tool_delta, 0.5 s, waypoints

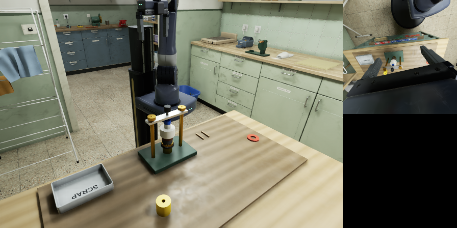R -67 123 861, 0 100 0, 71 0 70, 110. Base. Camera 1360, 0 48 88, 100 -1 0

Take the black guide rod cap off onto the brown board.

R500501500500500500500 B503474527
